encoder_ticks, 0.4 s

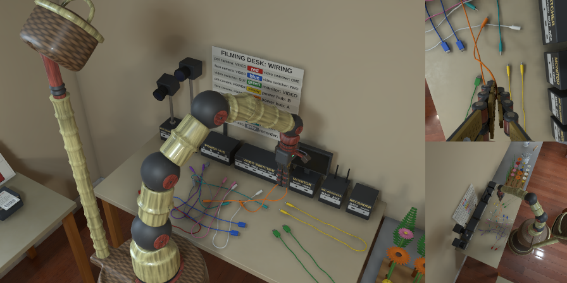R joints 22 14 27 86 1 54 -104, 580 -220 1090, 0 1 -100, 99 -14 -1, 2. Torso joints 294. Base. Camera -595 -626 2271, 66 41 -63, 52 -85 -1
2300,2206,2356,3023,2054,2657,861,2,294,0,0,2048

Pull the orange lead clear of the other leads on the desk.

2340,2260,2365,2988,2048,2624,853,0,294,0,0,2048
